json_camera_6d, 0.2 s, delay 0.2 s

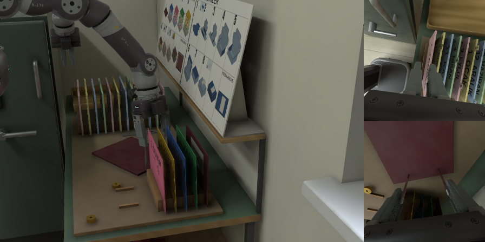R -81 50 1309, 14 96 25, 70 -27 66, 85. L -401 -211 1533, -8 73 68, 97 -10 22, 15. Base. Camera 1391, -2 -93 -37
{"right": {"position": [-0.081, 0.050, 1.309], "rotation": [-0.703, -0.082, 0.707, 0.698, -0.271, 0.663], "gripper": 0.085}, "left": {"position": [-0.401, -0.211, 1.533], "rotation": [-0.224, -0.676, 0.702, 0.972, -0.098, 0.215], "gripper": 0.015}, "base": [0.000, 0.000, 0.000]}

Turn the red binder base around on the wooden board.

{"right": {"position": [-0.082, 0.056, 1.292], "rotation": [-0.529, -0.134, 0.838, 0.843, -0.203, 0.499], "gripper": 0.074}, "left": {"position": [-0.401, -0.211, 1.533], "rotation": [-0.224, -0.676, 0.702, 0.972, -0.098, 0.215], "gripper": 0.015}, "base": [0.000, 0.000, 0.000]}
